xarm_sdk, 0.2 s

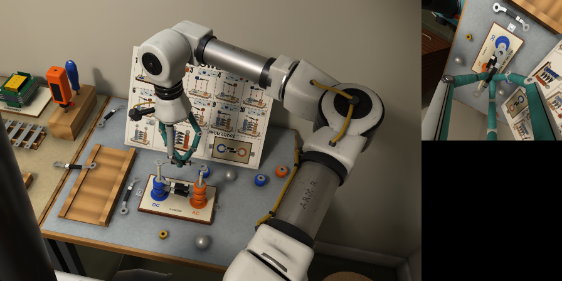R 487 -54 168, -5 -16 -99, 100 -1 -5, 5, tips 0 -13 200, 6 4 198, -5 5 198. Base. Camera -75 -163 870, 67 5 -74, 17 -98 9
arm.set_servo_cartesian([486.8, -53.8, 167.5, -177.0, 9.4, 89.8])
arm.set_gripper_position(26)
arm.move_thumb(0.0, -12.8, 199.6)
arm.move_index(6.1, 4.3, 198.1)
arm.move_middle(-5.4, 4.5, 197.9)
base.move(0.0, 0.0, 0.0)

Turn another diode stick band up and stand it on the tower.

arm.set_servo_cartesian([487.8, -54.6, 162.4, -177.0, 8.6, 89.2])
arm.set_gripper_position(34)
arm.move_thumb(0.0, 8.4, 191.7)
arm.move_index(0.0, -11.5, 193.0)
arm.move_middle(-0.4, -10.4, 192.9)
base.move(-0.1, 0.0, 0.0)
